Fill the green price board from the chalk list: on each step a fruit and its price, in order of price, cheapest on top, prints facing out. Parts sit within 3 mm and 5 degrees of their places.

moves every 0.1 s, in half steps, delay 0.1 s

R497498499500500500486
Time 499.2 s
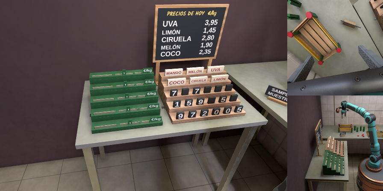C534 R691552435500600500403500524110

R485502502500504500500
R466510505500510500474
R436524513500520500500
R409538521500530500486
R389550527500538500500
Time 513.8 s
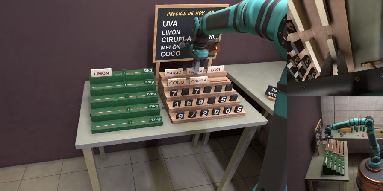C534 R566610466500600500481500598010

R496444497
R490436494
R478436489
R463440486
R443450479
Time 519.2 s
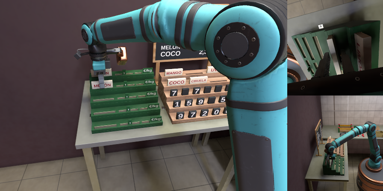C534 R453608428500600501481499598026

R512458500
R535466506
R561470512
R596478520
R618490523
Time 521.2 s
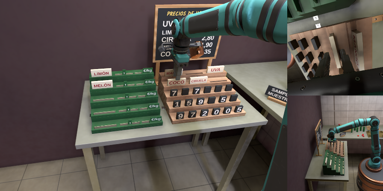C534 R540608447499600500481500598026

R502538499
R501522497
hold
hold
hold
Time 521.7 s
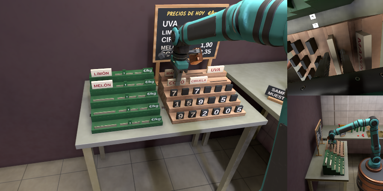C534 R540616447500600501481499598026

R502498499500500500474
hold
hold
hold
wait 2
R501480497
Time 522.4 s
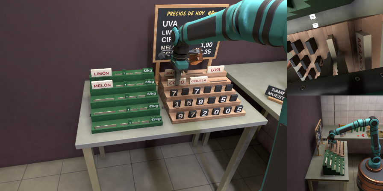C534 R540616447500600500481500598010

R498462497
R484444493
R467436486
R446434477
R432434472
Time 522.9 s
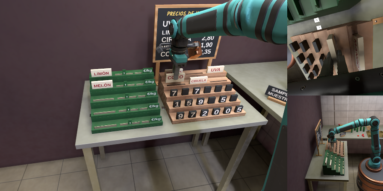C534 R536607446500600501481499598010

R420444467
R409454464
R400470460
R393482456
R388496455
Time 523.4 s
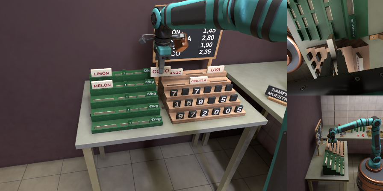C534 R516597438501600501481499598010

R383506455
R380514453
R379520451
R379524451
R380526453
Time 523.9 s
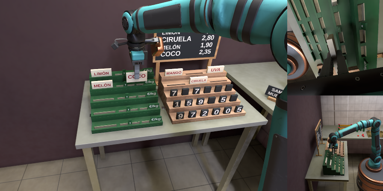C534 R492599429501600501481499598010

R382528453
R386530456
R397530459
R412532465
R434532473
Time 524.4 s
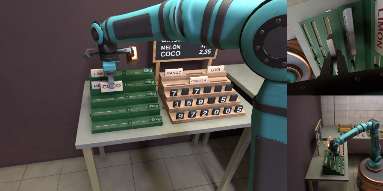C534 R463606418501600501481499598010

R458532482
R481530490
R494524494
R501514497
hold
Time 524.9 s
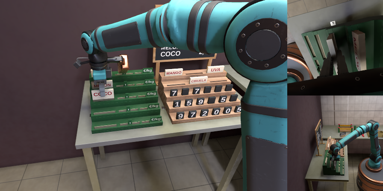C534 R456614415500600500481500598010

hold
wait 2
R501500497
R499504498
R499508498
R501510497
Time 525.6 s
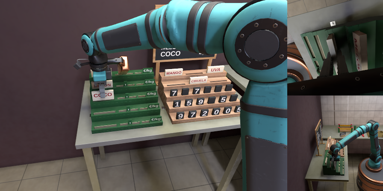C534 R456615415500600500481500598010

R501508497
R501510497
R502508499
R502508499
R502504499
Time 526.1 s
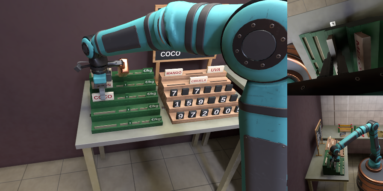C534 R456618416500600500481500598010

hold
hold
R501498497500500500516
hold
hold
hold
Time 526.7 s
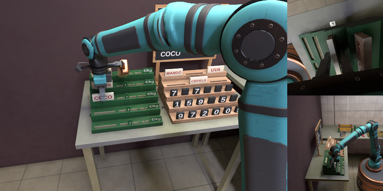C534 R456618416500600500481500598026

hold
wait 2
R502478499
R502460499
R503448498
R509448500
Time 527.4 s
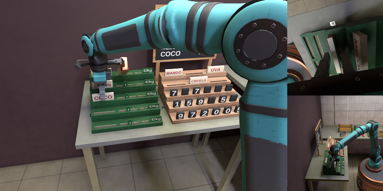C534 R456616416500600500481500598026

R532454508
R557462516
R585470526
R602476530
R616480536
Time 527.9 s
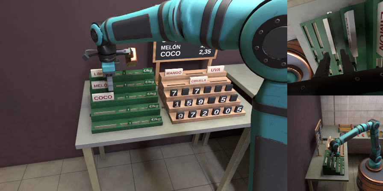C534 R467606419500600500481500598026

R623482539
R627488539
R630490540
R630492540
R630492540
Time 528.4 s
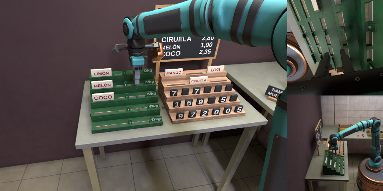C534 R492603427499600500481500598026

R630494540
R630496540
R630498540
R630498540
R630500540
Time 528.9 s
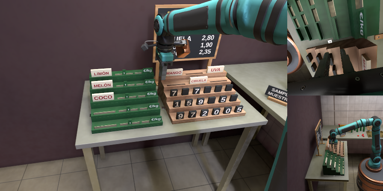C534 R524603438499600500481500598026

R629500542
R629504542
R628506541
R622512537
R610514533
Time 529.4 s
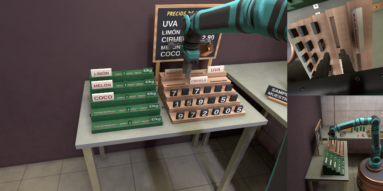C534 R550604447499600500481500598026

R586520527
R561526519
R534532511
R515536503
R504536500
